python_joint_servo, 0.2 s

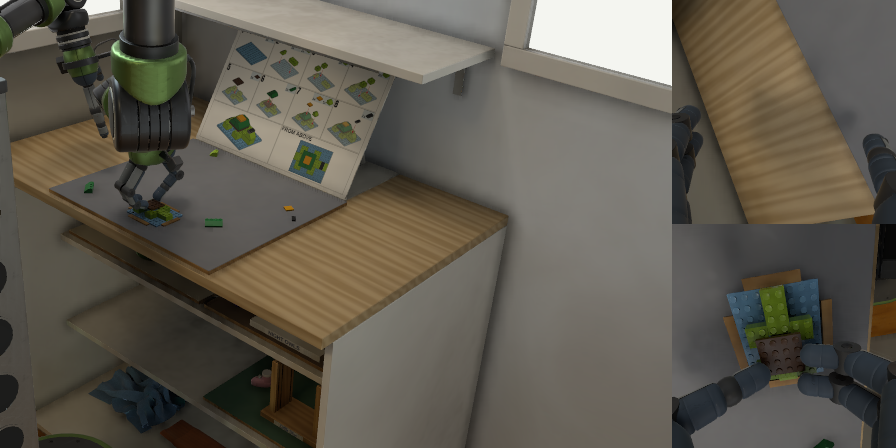R joints -57 -3 83 -35 -62 -106, 334 85 26, -4 7 -100, -100 7 4, 20, tips 0 -18 128, 12 20 131, -12 17 130. L joints 21 -17 115 20 -102 32, 401 311 141, 45 21 -87, -47 -77 -43, 126, tips 0 75 146, 12 -74 147, -12 -74 147. Torso joints 741. Base. Camera -642 -1063 779, 71 53 -46, 62 -78 8
right.servo_j([-0.996, -0.048, 1.448, -0.614, -1.078, -1.845])
right.gripper.move(0.020)
right.move_thumb(0.000, -0.018, 0.128)
right.move_index(0.012, 0.020, 0.131)
right.move_middle(-0.012, 0.017, 0.130)
left.servo_j([0.365, -0.300, 2.016, 0.341, -1.781, 0.567])
left.gripper.move(0.126)
left.move_thumb(0.000, 0.075, 0.146)
left.move_index(0.012, -0.074, 0.147)
left.move_middle(-0.012, -0.074, 0.147)
torso.move(0.741)
base.move(0.000, 0.000, 0.000)

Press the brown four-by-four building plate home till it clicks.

right.servo_j([-1.001, -0.045, 1.441, -0.620, -1.088, -1.822])
right.gripper.move(0.017)
right.move_thumb(0.000, -0.017, 0.128)
right.move_index(0.012, 0.017, 0.130)
right.move_middle(-0.012, 0.017, 0.129)
left.move_thumb(0.000, 0.074, 0.146)
left.move_index(0.012, -0.073, 0.147)
